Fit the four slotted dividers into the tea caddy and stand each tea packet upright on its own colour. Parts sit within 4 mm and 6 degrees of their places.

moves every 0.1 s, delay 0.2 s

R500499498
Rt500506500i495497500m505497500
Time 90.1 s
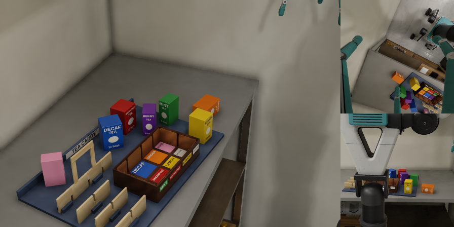C534 R604635586500600500458500409175t500404700i583548700m417548700e677517559

R500500498t500512500i490494500m510494500e505508506
R500501499t500511500i490494500m510494500e506510507
Rt500511500i491495500m509495500e506509506
Rt500511500i490495500m510495500
Rt500511500i491495500m509495500
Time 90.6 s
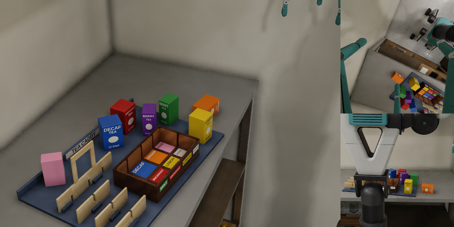C534 R604635586500600500458500409150t500419700i571541700m429541700e678519560

Rt500511500i491495500m509495500
Rt500511500i491494500m509494500
Rt500511500i491494500m509494500
Rt500511500i490494500m510494500
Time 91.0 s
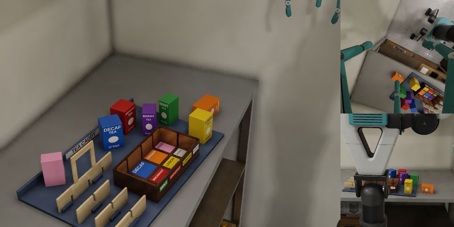C534 R604635587500600500458500409124t500432700i560535700m440535700e678519560

R500498497t500511500i490495500m510495500
Rt500511500i490495500m510495500
Rt500512500i490494500m510494500
R500498498t500512500i490494500m510494500
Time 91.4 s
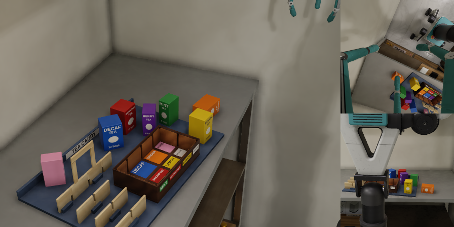C534 R604635586500600500458500409094t500448700i547527700m453527700e678519560

Rt500512500i490494500m510494500
Rt500512500i489494500m511494500
Rt500513500i489494500m511494500
Rt500513500i489494500m511494500
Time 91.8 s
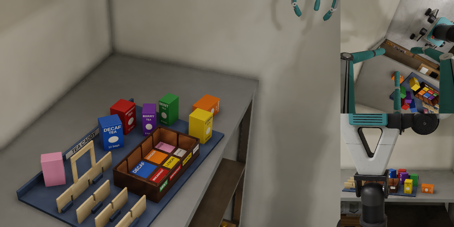C534 R603635586500600500458500409063t500464700i534519700m466519700e678519560

Rt500506500i489494500m511494500
Rt500505500i495497500m505497500
Rt500503499i498499499m502499499
Rt500507498i494496498m506496498 B500501501
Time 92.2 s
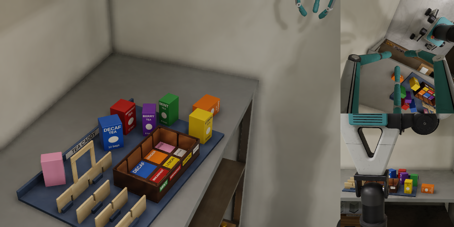C534 R603635586500600500458500409032t500478700i519512700m481512700e678519560

Rt500501500i498499500m502499500 B502504509
Rt500498501 B505509522
Ri502501501m498501501 B508516537
B510523550
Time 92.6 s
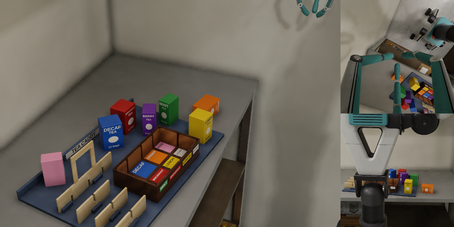C534 R599635585500600499460499408025t500481699i516510699m484510699e673519561

B513528561
B514531569
R499498496 B515533574
B515533575
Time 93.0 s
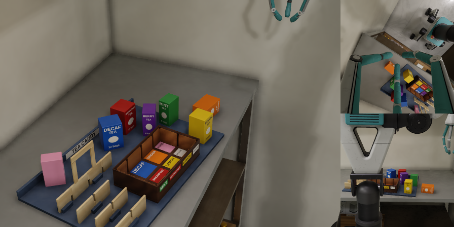C534 R573635574500600500474500404027t500480700i517510700m483510700e646518560

B515532573
B514530569
B512526561
B510521549
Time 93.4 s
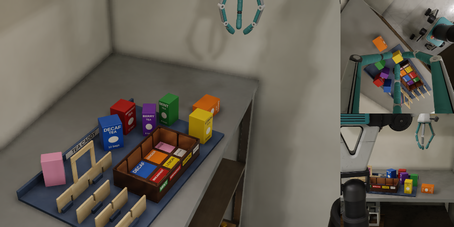C534 R537635550500600500495500400027t500480700i517510700m483510700e612519554

B507515536
B505509521
hold
hold
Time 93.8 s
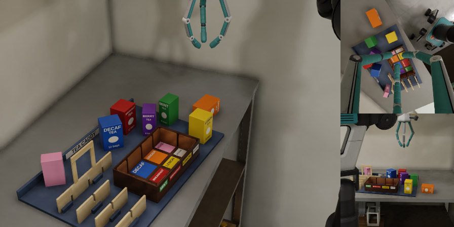C534 R519635533501600500508500400027t500480700i517510700m483510700e596519548

hold
hold
hold
hold
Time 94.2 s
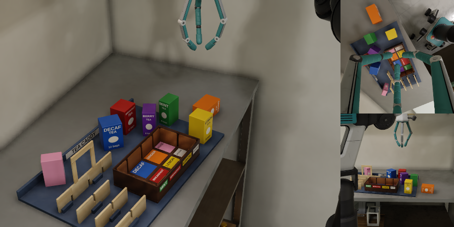C534 R518635534500600499509499400027t500480700i517510700m483510700e595519548

hold
hold
hold
hold
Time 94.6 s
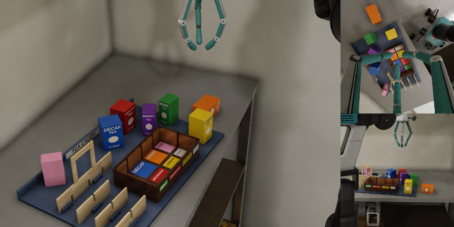C534 R518635533500600500509500400027t500480700i517510700m483510700e595519547

hold
Re504512510
Re507523519
Re509533526
Re509537527
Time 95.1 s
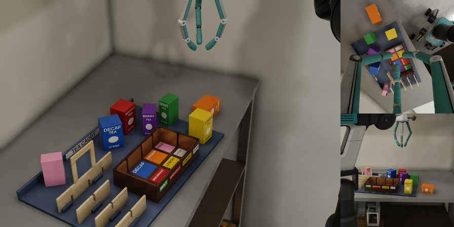C534 R518635532500600500509500400027t500480700i517510700m483510700e596522550

Re508540527
Re506541525
Re505541524
Re503540521
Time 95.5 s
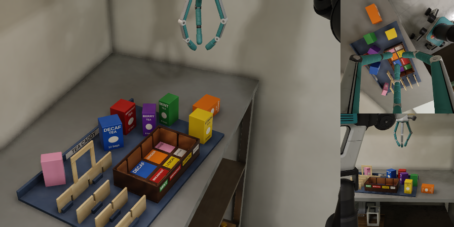C534 R518635533500600499509499400027t500480700i517510700m483510700e599534559

Re502540519
Re501539517
Re500539516
Re499537514
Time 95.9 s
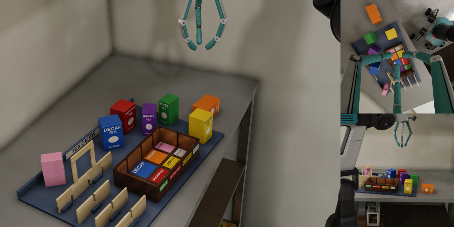C534 R518635533500600500509500400027t500480700i517510700m483510700e600548565

Re499535512
Re497532509
Re498531508
Re498529507
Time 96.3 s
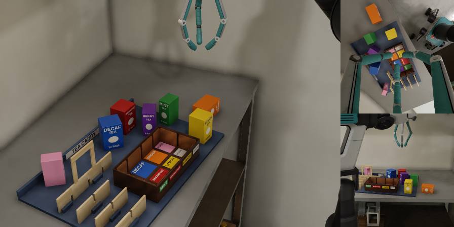C534 R518635533500600499509499400027t500480700i517510700m483510700e599560570

R498501494500499500500e494525506
R494507487500496500500
R487516474500491500500
R480525461501486500500
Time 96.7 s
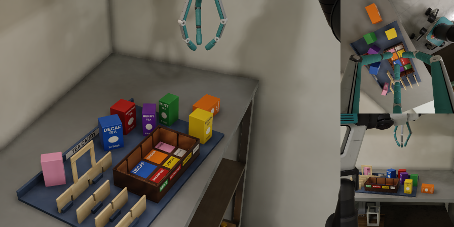C534 R517636531500600499510499401027t500480700i517510700m483510700e596569572

R473533450501482500500
R470537444500479500500
R468539441500478500500
R469539440500478500500
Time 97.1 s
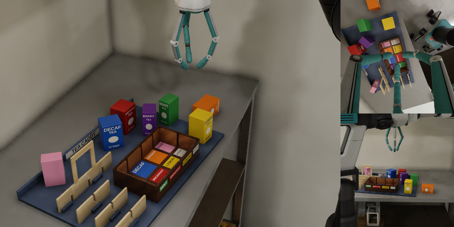C534 R509646517500600500529500404027t500480700i517510700m483510700e577579573

R469539439500478500500
R469540440500478501500
R469540440499478501500
R469540440500478501500e445538466
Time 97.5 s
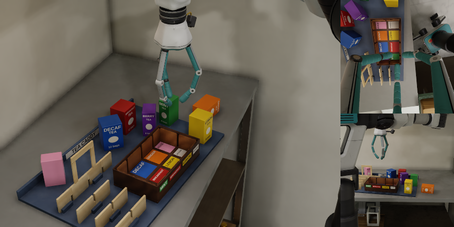C534 R498660497501600500553500415027t500480700i517510700m483510700e551596566

R469539440500478501500e448534462
R469539440500478501500e450527459
R471540444500479501500
R474542450500481501500
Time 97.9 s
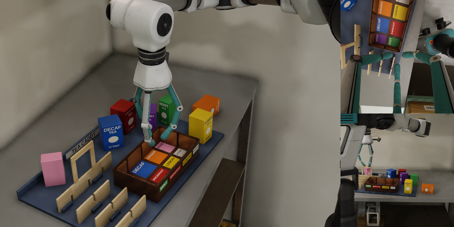C534 R487674477501600500573499432027t500480700i517510700m483510700e531609552

R480545460499485501500
R487547472499490501500
R493544484499494501500
R498537493
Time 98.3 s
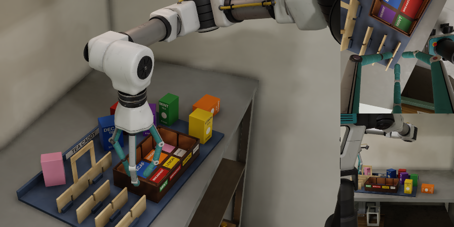C534 R479689462501600500585499447027t500480700i517510700m483510700e521618540

R500525497
R501513499
R501504499
hold
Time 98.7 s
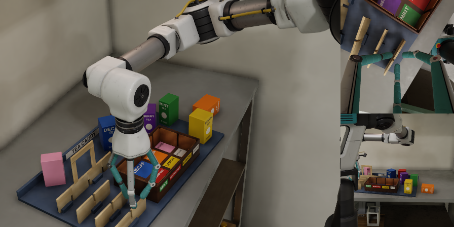C534 R478700461500600500586500449027t500480700i517510700m483510700e521622538

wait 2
R502505499
R502512499
R502517499
R501517499
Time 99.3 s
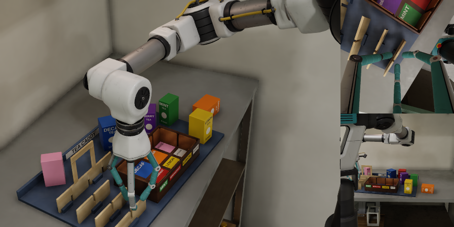C534 R478702460500600499586500449027t500480700i517510700m483510700e522623538

R501512499
hold
hold
hold
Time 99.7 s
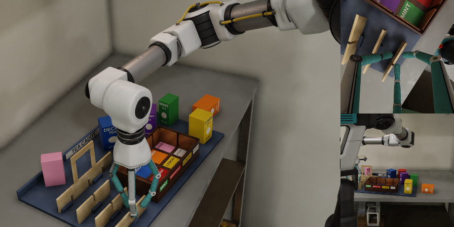C534 R478707460500600499586500449027t500480700i517510700m483510700e522625537

hold
Rt500505500i496497500m504497500
hold
Rt500506500i495497500m505497500
Rt500505500i495498500m505498500
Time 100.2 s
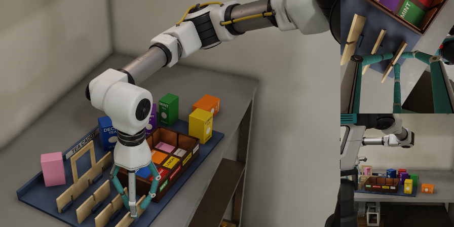C534 R478707460500600499586500449019t500484700i514508700m486508700e522625537

Rt500505500i495498500m505498500
Rt500505500i495497500m505497500
Rt500502500i496497500m504497500
Rt500500499i500499500m505497500
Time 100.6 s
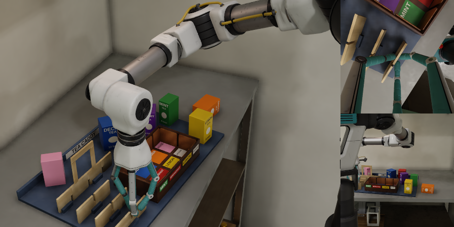C534 R478707460500600499586500449008t500490700i508506700m492506700e522625537

Rm505496499
Rt500510497i491494496m507495496
Rt500517495i481489492m515490492
Rt500522492i476486488m522486488
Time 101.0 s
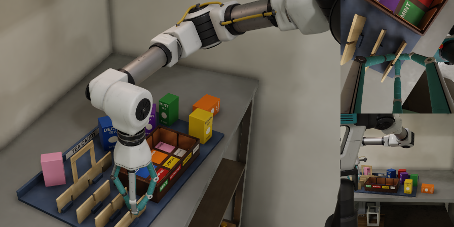C534 R478707460500600499586500449002t500490699i506504699m496504699e522625537

R501494499i478485489m522485488
R501485499i478485488
R501470503500495500500t500519492m521485488
R502455510500487500500t500520492m522486488
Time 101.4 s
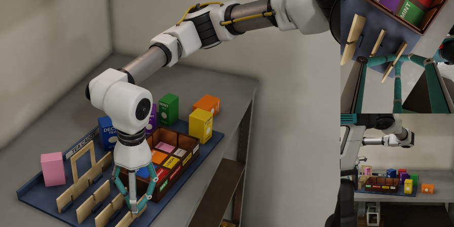C534 R478706460500600500586500449000t500492699i504504699m496504699e522624538

R502451521501474500500
R503457532500460500500
R503471541500449500500
R503483546500443500500
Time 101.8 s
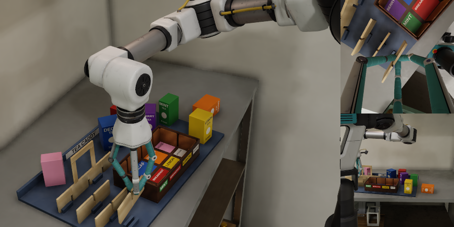C534 R478691466500600500596500473000t500492699i504504699m496504699e523616543

R503491547500441500500
R503496547501441500500
R503497545501442500500
R503498544501444500500e527479523
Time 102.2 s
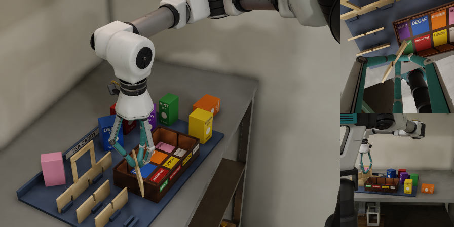C534 R479687483500600499592500539000t500492699i504504699m496504699e532609554

R502501536500453500500
R502508525500467500500
R501511513500482500500
R502508505500492500500
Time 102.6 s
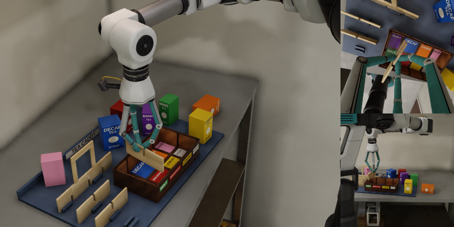C534 R479688496500600500557500582000t500492699i504504699m496504699e540603560

hold
hold
R501499499
hold
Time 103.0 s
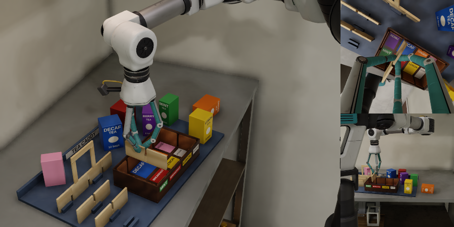C534 R480690497500600500551500586000t500492699i504504699m496504699e541603560

R501500499
R500504499499500500500
R500509499499500499500
R499515499
R500518498
